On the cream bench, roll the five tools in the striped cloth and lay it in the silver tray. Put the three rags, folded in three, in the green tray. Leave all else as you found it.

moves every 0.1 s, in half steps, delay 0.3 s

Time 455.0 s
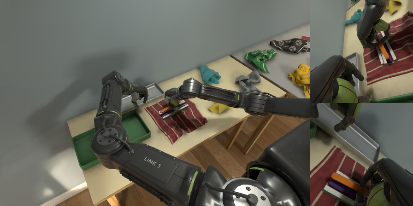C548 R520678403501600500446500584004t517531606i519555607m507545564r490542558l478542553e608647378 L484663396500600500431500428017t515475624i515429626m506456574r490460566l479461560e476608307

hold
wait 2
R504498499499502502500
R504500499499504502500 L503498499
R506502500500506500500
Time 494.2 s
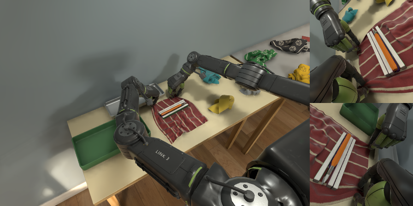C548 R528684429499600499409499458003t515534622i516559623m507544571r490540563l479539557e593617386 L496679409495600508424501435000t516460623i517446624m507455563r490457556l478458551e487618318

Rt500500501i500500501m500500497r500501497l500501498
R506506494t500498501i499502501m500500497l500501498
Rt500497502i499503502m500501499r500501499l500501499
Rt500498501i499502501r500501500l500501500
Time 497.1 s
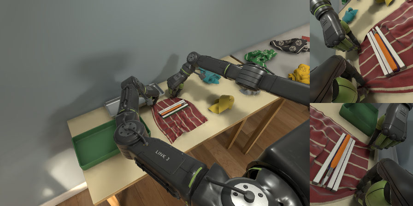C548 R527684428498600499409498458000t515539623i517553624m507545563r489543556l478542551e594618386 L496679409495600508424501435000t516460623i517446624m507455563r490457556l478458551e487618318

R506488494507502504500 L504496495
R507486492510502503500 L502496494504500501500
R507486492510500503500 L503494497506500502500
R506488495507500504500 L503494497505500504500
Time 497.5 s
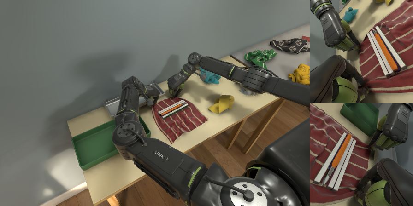C548 R527684428496600503410498457000t515539623i517553624m507545563r489543556l478542551e604625390 L496678409494599510424502435000t516460623i517446624m507455563r490457556l478458551e486618317

R504488495507500504500
R504488495507500504500 L501496498504500501500
R504490495505500504500 L501496496504500501500
R504492495504500501500
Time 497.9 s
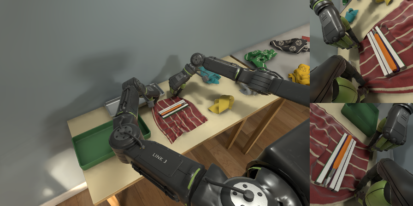C548 R528681427494599510409498458000t515539623i517553624m507545563r489543556l478542551e612629392 L496678408492599513424503435000t516460623i517446624m507455563r490457556l478458551e484618315

R503494497
R501496498502500501500
hold
hold
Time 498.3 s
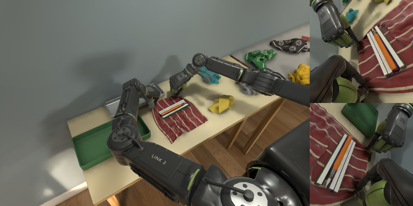C548 R528679427492599514409498458000t515539623i517553624m507545563r489543556l478542551e615630392 L496677408491599515424503435000t516460623i517446624m507455563r490457556l478458551e483618314

hold
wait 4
R503494497503500503500 L503494497503500503500
R506490494505500504500 L504492495507500504500
R507486492509502505500 L505490491509500505500
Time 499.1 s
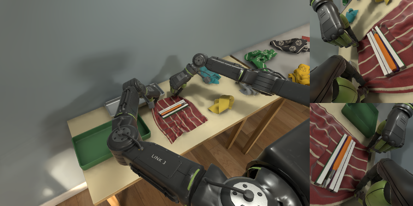C548 R528679427491599515409498458000t515539623i517553624m507545563r489543556l478542551e616630392 L496677408491599515424503435000t516460623i517446624m507455563r490457556l478458551e483618314

R507484490510502507500 L506488487511500506500
R511484487514502509500 L509486486514500509500
R511482485516502509500 L510486482516500509500
R512484483518502510500 L510486480518500510500
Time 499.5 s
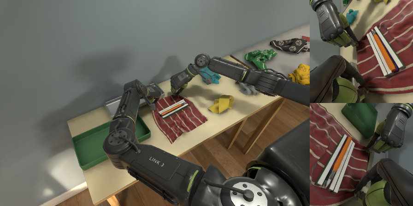C548 R528677426488597520409497458000t515539623i517553624m507545563r489543556l478542551e619632393 L497676407488597520424504435000t516460623i517446624m507455563r490457556l478458551e481618311

R512488481517502512500 L511490478518500510500
R513492479515502511500 L513492479518500510500
R515494480517502512500 L514494477517500512500
R515498478518500510500 L514496477517500512500e487492475
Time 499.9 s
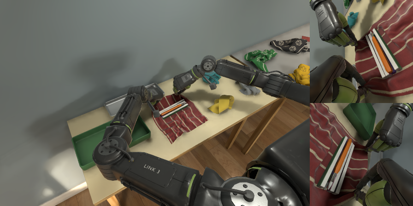C548 R530674423482594530409496459000t515539623i517553624m507545563r489543556l478542551e629635393 L498674405482594530424506435000t516460623i517446624m507455563r490457556l478458551e476616303

R515498478518500510500 L516498476518502510500
R513498479517502512500 L515498478518502510500
R513502479515502511500 L514502477516500509500
R515504480517502512500 L513504479518500510500
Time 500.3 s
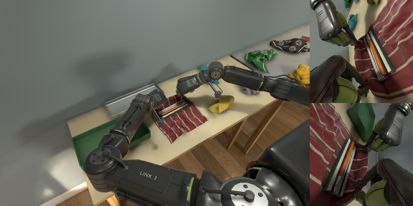C548 R533673419475587542409493459000t515539623i517553624m507545563r489543556l478542551e638639392 L500672401474587542423508436000t516460623i517445624m507455563r490457556l478458551e472615296

R514508481517502512500 L515506480518500510500
R512510481517502512500 L515510480518500510500
R512512481515502511500 L513512479517500512500
R512512483514502509500 L510512482516500509500
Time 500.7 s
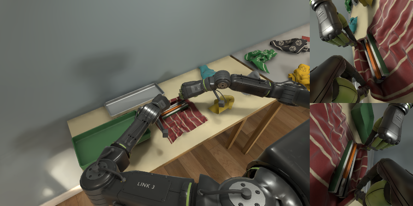C548 R535673415467577554409490459000t515539623i517553624m507545563r489543556l478542551e645643388 L504673396468577555422511438000t516460623i517445624m507455563r490457556l478458551e471620289

R511512485512502508500 L509512484512500508500
R508510488510502507500t501507498 L508510488508500507500
R507508492506502506500 L507506492507500504500
L504502495
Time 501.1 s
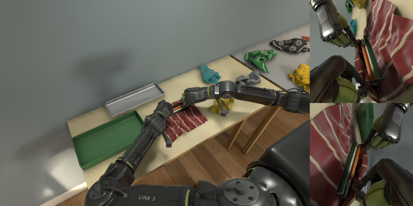C548 R538675411462568563410488459000t515539623i517553624m507545563r489543556l478542551e651649383 L506675392463568564421513440000t516460623i517445624m507455563r490457556l478458551e473630281

Ri501493497
R501498498
hold
hold
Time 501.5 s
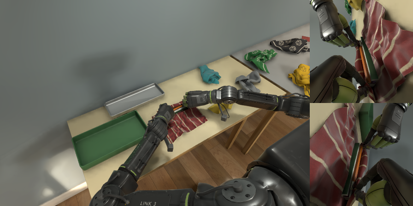C548 R539677410460564566410486459000t515540623i517554624m507545563r489543556l478542551e653653379 L507677391461564566421513440000t516460623i517445624m507455563r490457556l478458551e475635278

R503500497508500502500 L504500495507500504500
R506502494513500506500 L505502491512500508500
R507502490515500507500 L507502490514500509500
R507502492515500507500 L507500490512500508500
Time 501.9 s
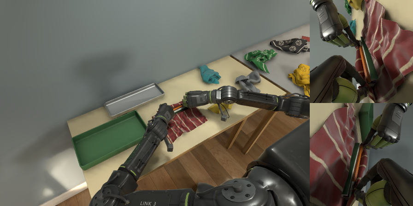C548 R538677410461564566410486459000t515540623i517554624m507545563r489543556l478542551e653653379 L506677391461564566421513440000t516460623i517445624m507455563r490457556l478458551e475634278

L504500493507500504500
hold
hold
hold
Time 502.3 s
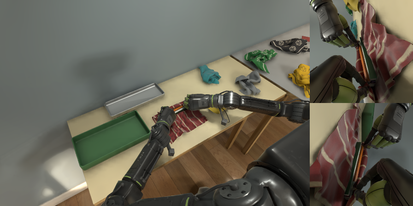C548 R540678408457555572411486458000t515540623i517554624m507545563r489543556l478542551e655656374 L508677389457555572420514441000t516460623i517445624m507455563r490457556l478458551e478641273

hold
hold
hold
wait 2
R504500501t501505498i501495498m500500501r500500501 L499498497t500495498i500505498m500500501r500500501l500500501
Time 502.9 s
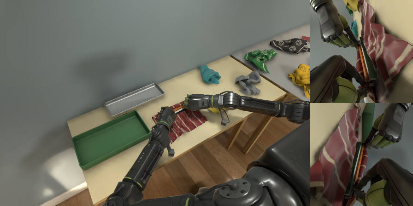C548 R539678408457555572411486458000t515540623i517554624m507545563r489543556l478542551e655657374 L507677389457555572420514442000t516460623i517445624m507455563r490457556l478458551e479642273

R506500502t501497500i500503500m500498503r501498503l501499503 L495498494t500503500i500497500m500502503r500501504l500500503
R508498500t500489501i499511501m500500506r500499505l501498507 L495498494t500512501i499489501m500501507r500502508l500501505
R508498500t500486502i499514502m500499506r500498505l500498505 L495500494t499515502i498487502r500502505l501502504
R506498502i498512501 L497500495m500500504r500500502l500501503
R506500502m500500502r500500502l500500502 L497498495m500500502r500500502
Ri500502500m500500502r500500502 Li500499500m500500502l500500502
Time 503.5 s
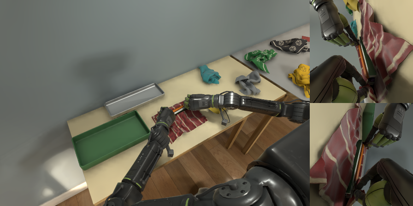C548 R540678409457555572410486458000t516539623i517555624m507544565r490542558l478541553e656656374 L507677389457555572420514441000t516461623i516444624m507457565r490458558l478458553e478641272

Rt500499500r500500502 L501498498m499500502
Rm499500502r500500502l501500501 Lm499500502r500500502
Ri500499500m499500502r500500502l501500501 Lm500500502l500500501
Rm500500502 Lm500500502
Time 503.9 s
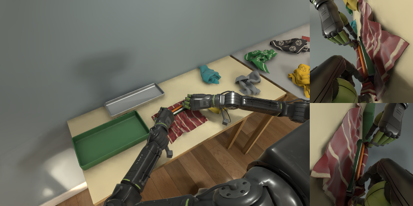C548 R541678409457555572411486458015t515526625i515569625m507544570r490541563l478539558e657656374 L506677388457555572420514442016t515475625i515432626m507457571r490459564l478460557e478641271

Rm500500502r500499501 Ll500501501
Rr500499501
hold
R503496499 Ll501500501
R506494495498500499500 L502496494498500499500
R509494492492500498500 L504494489495498496500
R514492488489500494500 L505490483490498493500
R517488485486500491500 L506488481486500491500
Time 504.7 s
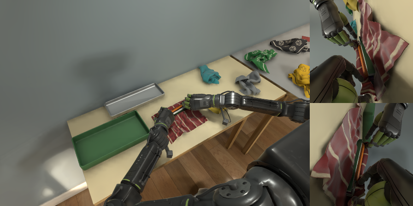C548 R541678409457555572411486458015t515526624i516568625m506543574r490540566l479539559e657656374 L506677388457555572420514442016t515475625i515432626m506457574r490459566l478461559e478641271

R518484483482498490500 L507486477482500490500
R519482481478498489500 L508486475477500486500
R519482481477500486500 L510484476476500484500
R519484481475500486500 L507482477477500486500
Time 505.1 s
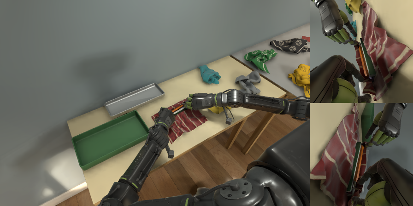C548 R544677407460562568410487459015t515526624i516568625m506543574r490540566l479539559e659653376 L507676385459561568421514440016t515475625i515432626m506457574r490459566l479461560e475636271

R518482483475500486500 L509482478477500486500
R517480485477500486500 L509482480477500486500
R517482486477498486500 L510482482477500486500e488458517
R515482486477498486500 L507484483477500486500
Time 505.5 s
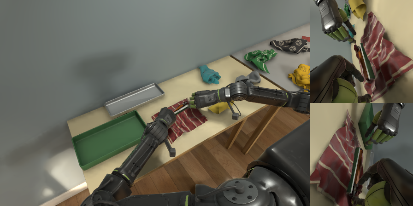C548 R548674403466576556409488461015t515526624i516568625m506543574r490540566l479539559e660647381 L509674379466576556422512438016t515475625i515432626m506457574r490459566l479460560e471627272

R514482488477500486500 L505484485475500486500
R512480489477500486500 L507482485475500486500
R511480491477500486500 L508480488477500486500
R509482490477500486500 L506482489477500486500
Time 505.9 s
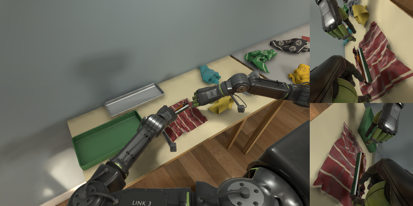C548 R552671399475588541408491462015t515526624i516568625m506543574r490540566l479539559e660642386 L510671375475587542424509436016t515475625i515432626m506457574r490459566l479460560e468618275

R509484492481500488500 L505484491481500488500
R506486495484500491500 L504486493485500489500
R503488497488500492500 L503488497488500492500
R503492497491500495500 L503492497491500495500
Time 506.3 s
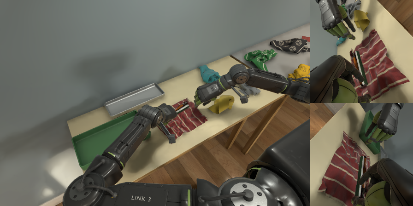C548 R554668397483595527407494463015t515526624i516568625m506543574r490540566l479539559e657638389 L512668372483595527424505435016t515475625i515432626m506457574r490459566l479460560e467613278

R503494497 L503494497
R503496499498500499500
hold
hold
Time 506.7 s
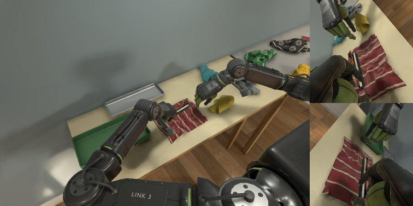C548 R555666396490598516407496464015t515526624i516568625m506543574r490540566l479539559e654637391 L513666370490598517425504435016t515475625i515432626m506457574r490459566l479460560e467612280

hold
hold
R501500498 L500500500
R500500500
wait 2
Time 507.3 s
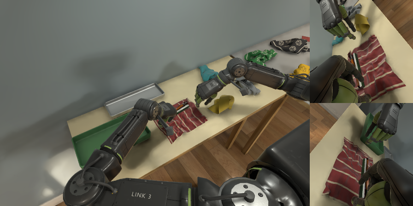C548 R556666396490598515407496464015t515526624i516568625m506543574r490540566l479539559e654637391 L513666370491598516425503434016t515475625i515432626m506457574r490459566l479460560e467612280

hold
R504500495502500501500t500499500i500501500 L503500497i500499500
R505502491506500502500 L508502494503502503500
R504504489508498502500 L511504491507502504500
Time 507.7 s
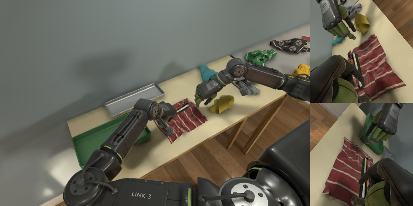C548 R556666396490598515407496464015t515526624i516568625m506543574r490540566l479539559e654637391 L512666370491598516425503434016t515475625i515432626m506457574r490459566l479460560e467612280

R505506485509498505500 L512504487508502507500
R505510483511498506500e519502493 L515508486510502507500
R508512482515498507500 L517508485512504508500
R506510481515496507500 L517510485514504509500
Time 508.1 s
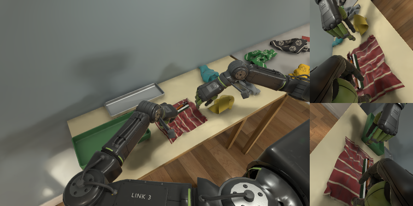C548 R556667394489598519407496463017t515525624i516569626m506543574r490540566l479539559e655637390 L514667369489598519424504435017t515475625i515431626m506457574r490459566l479460560e467613279

R506510481515496507500 L517510485514504509500
R505512483515498507500i499500500 L517510486512504510500
R505512483515498507500 L514510488512504510500
R505512485515496507500 L514510490514502509500
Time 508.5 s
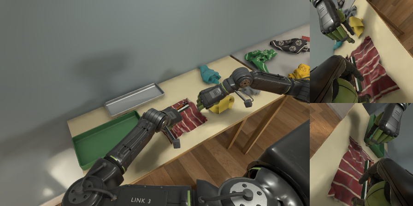C548 R557669391483594528408496460017t515525624i516569626m506543574r490540566l479539559e659638388 L517669366483594528422505438017t515475625i515431626m506457574r490459566l479460560e467614276

R504512489515496507500 L513510492514502509500
R504512489515496507500 L511510491513504511500
R502512488517496507500 L509510492513504512500
R501510490518496508500 L509508492515504513500
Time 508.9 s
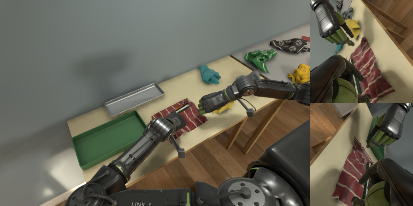C548 R558672388478590538409496458017t515525624i515570626m506543574r490540566l479539559e663641386 L520672365478590538420505440017t515475625i515431626m506457574r490459566l479460560e468617273

R503510490518496508500 L509508492515506513500
R503512490518496508500 L509510492515506513500
R502512492517496505500 L508512494513504511500
R502514494513496504500 L508514494512504508500
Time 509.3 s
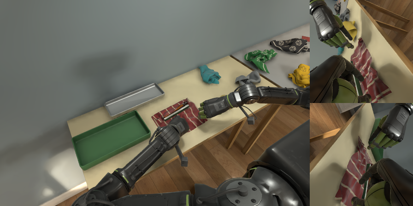C548 R558675386472583548411496454017t515525624i515570626m506543574r490540566l479539559e666643382 L522674364471583548418504443017t515475625i515431626m506457574r490459566l479460560e469621270

R501516496510498503500 L506516495508502507500e504514493
R501520496506500502500 L503518497505502506500e503510499
R501520498 L501520498
R503520499 L501518498
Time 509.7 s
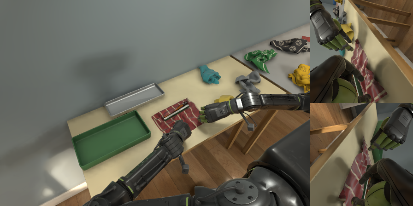C548 R558677385467576556413497452017t515525624i515570626m506543574r490540566l479539559e668646379 L523676363467576555416503446017t515475625i515431626m506457574r490459566l479460560e470626267

R501516498 L500516500
R500508500
hold
L503498499
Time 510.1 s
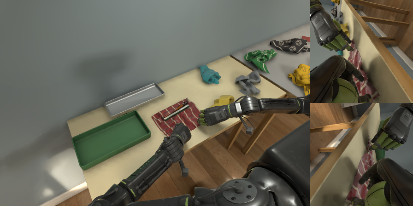C548 R558682385466574558413498451017t515525624i515570626m506543574r490540566l479539559e669648377 L523681363466574557415502447017t515475625i515431626m506457574r490459566l479460560e471628267

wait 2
L501500498
L501504498
L501506498
L503506499
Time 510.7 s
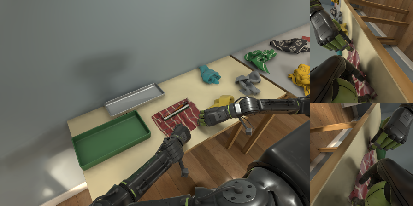C548 R558683385466574558413498451017t515525624i515570626m506543574r490540566l479539559e669649376 L523682363466575557415502447017t515475625i515431626m506457574r490459566l479460560e471629267

L502506501t502501500
L500506500
Lt503500499
Li500499500
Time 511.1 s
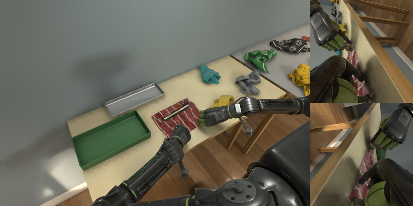C548 R558683385466574558413498451017t515525624i515570626m506543574r490540566l479539559e669649376 L523683363466574558415502447017t513475625i515431626m506457574r490459566l479460560e472629267

hold
Lt503499500
R501500498 Lt504499500i500498500
R501502498
R500504500 Lt504499501
R500506500 L501506498t503498500i501502500
R500506500 Lt502494499i501507499m500500498r500500498l500500498
R500506500 Lt502490498i501511498m500500497r500500497
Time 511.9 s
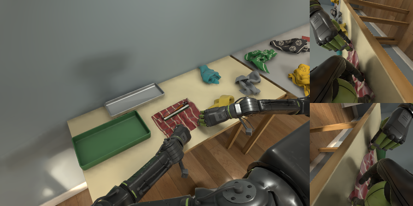C548 R558683385466574558413498451017t515525624i515570626m506543574r490540566l479539559e669649376 L523683363466574558415502447017t513476624i515431625m506457574r490459566l479460560e472629267

Lt502491498i501509498m500500497l501500497
Rt502499500 Lt502496500i501505499m500500497r500500497
Rt503499500 Lt501500501i500502500m500500497r500500497l500500498
Lt501503501i500500501m500500497l500500498
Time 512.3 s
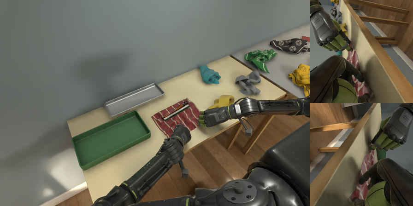C548 R558684385466574558413498451017t513525624i515569625m506543574r490540566l479539559e669649376 L523683363466574558415502447011t514472623i515434625m506457572r490459564l479460558e472629267

Ri501500500 Lm500499498r500499498
Ri501499500 Lt501503501r500499499l500499499
Rt502504500i501495499r500500499 Li500499500m500500502r500500501l500500501
R500506500t502509499i501491498m500500497r500500497l500500498 Lt501503501i500498500m500500507r500501506l500501505
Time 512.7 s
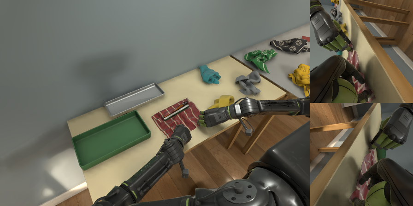C548 R558684385466574558413498451017t513524624i515569625m506543574r490540566l479539559e669649376 L523683363466574558415502447007t514469623i515438625m506457568r490459560l479460555e472629267

Rt502512498i501488497 L500506500t501498500i500503500m500500506l500501504
R498506499i501490498m500500497r500500497l501500497 Lt502494499i501507499m500500501r499500501l501500500
Rt502507498i501492498m500500497r500500497 L501506503t502491498i501509498m500500497r499500497
R499506497t502505499i501494499m500500497l501501498 Lt502491498i502509497
Rm500500497r500500497l500500498 Li501508498m500500497r500500497l500500498
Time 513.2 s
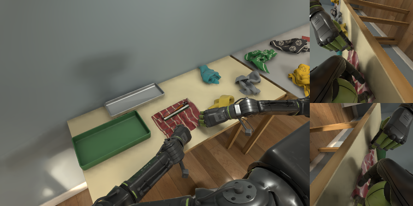C548 R557684385466574558413498451005t514532623i516561624m506543571r490540563l479539558e669649376 L523683363466574558415502447007t514469623i515438625m506456573r491460565l479461559e472630267

R501506498t501503500i501495499m500500497l500500498 L499506497m500500497r500500497l500500498
Rt501503500i501495499m500500497r500501497l500500498 Li501505499m500500497l500500498
R501506498i501495499m500500497l500501498 Lt500498500m500500497r500499497l501499498
Rt501503499i501495499r500501498l500501498 L500506500498498499500i501505499m500500497l501499498
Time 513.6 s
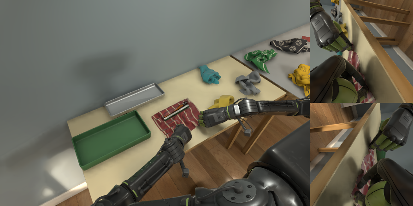C548 R557684384466574558413497451000t515537622i516557623m506543567r490540560l479540555e668650376 L524683363466574558415502447000t516460621i516445623m507456569r490460561l479461556e472630268

R501506498t501503499i501495499m500501498r500501498l500501498 Lt500498500m500500497r500499497l500499498
Ri501495499 Lt500497499i501505498r500499498l500499498
Rm500501499r500501499l500501499 Lt500496499i501505498m500499498
Rt500502500i501495499m500501499r499502499 Lr500499499l500499499
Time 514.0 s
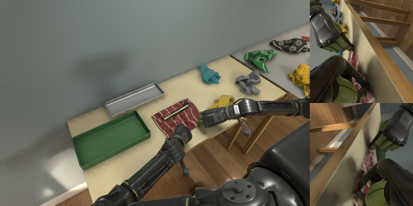C548 R556684384465574558413497451000t515540622i516555623m506543564r490541558l478541553e668650376 L524683364466574558415503447000t516459622i517446623m507456566r490459559l479460553e472630268

Rt500503500 Lr500499499
hold
Rt500504499i501494498 Lr499499499
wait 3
R504502501 L497502497
R504498501 L496498499
R501490503t501504499 L497492501
R499482504i501494498 L497484503
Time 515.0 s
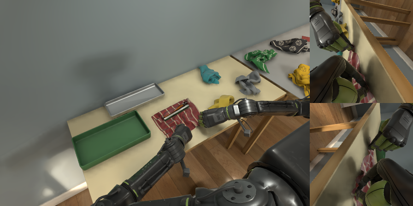C548 R556684384465574558413497451000t515541622i517554624m506545562r490543556l478542551e667650376 L524683364466574558415503447000t516458622i517447623m507455563r489457556l478458551e472630268

R499476504t500501500i500499500 L496476505
R499480504498500499500t500502499i500497499 L498478506498500499500t499502502i499498502m499501511r501503510l501503509
R499490502t500499502i500501502m500499512r501497510l501497509
Lt500501502i500499502
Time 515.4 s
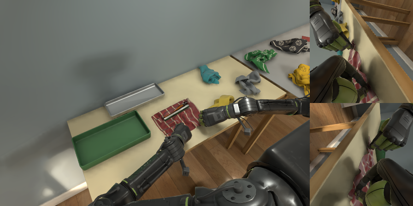C548 R556683384466574558413498451000t516542622i517552623m506545562r490543556l478542551e667649377 L524682364466575557416502446000t516458622i517447623m507455563r489457556l478458551e471629268

Ri500499501r500498508 Lt500498501i500503501
Rt500491500i499505500l500500502 Lt500509500i499495500
R501498498498500499500t500483500i498518500 L501496498498500499500t500517500i498483500
R501498498495500496500i499517500 L501496498497500497500i498481500
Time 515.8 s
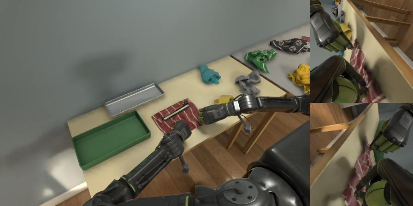C548 R556680385467575557413498451000t515540624i517553625m507543569r490541561l479540556e666648378 L523679365466575556416502446000t515460624i516445625m506457573r490460565l479461559e471627269

R501496498493502496500 L500498500493498496500i499489500
R501496498491502495500 L500498500491498495500
R499496497489500494500 L502496501490498493500
R499496497487500494500 L501496498486498491500
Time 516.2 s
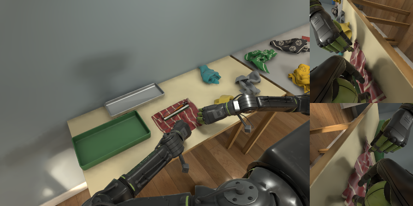C548 R556680385468577556413498452014t515526624i515567626m507544574r490540566l479539560e666648379 L523679365467576555416502446014t515474625i515432626m506456574r490460566l479461560e471627270

R499496497485502493500 L500496500486498491500
R498496499485502493500 L500496500486498491500
R501498498486500491500 L503496499486500491500
R501496498486500491500 L503496499486500491500
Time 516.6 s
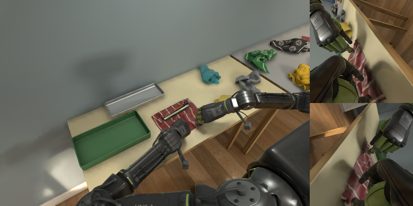C548 R555680385472582549412498453020t515523624i515571625m507544574r490540566l479539560e664647381 L523679365470582548417502445019t515477624i515430626m506456574r490460566l479461560e470624272

R501496498483502493500 L500496500486498491500
R498496499485502493500 L500496500487498489500
R499496497485500493500 L501498498487500489500
R499496497485500493500 L501498498488500492500
